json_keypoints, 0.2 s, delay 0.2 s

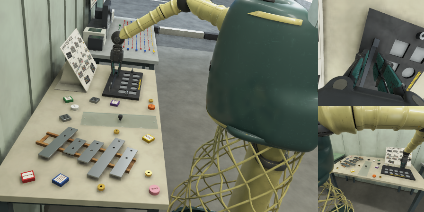R 790 -601 51, 0 -1 -100, -98 -20 0, 24. Base. Camera 232 1157 835, 12 -87 -48, -97 -20 13
{"arm": {"points": [790.5, -599.5, 171.0, 811.9, -596.3, 51.0, 768.9, -604.9, 51.1]}, "base": [0.0, 0.0, 0.000]}

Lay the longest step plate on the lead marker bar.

{"arm": {"points": [774.9, -551.4, 220.8, 798.6, -548.1, 100.8, 751.8, -556.5, 100.8]}}
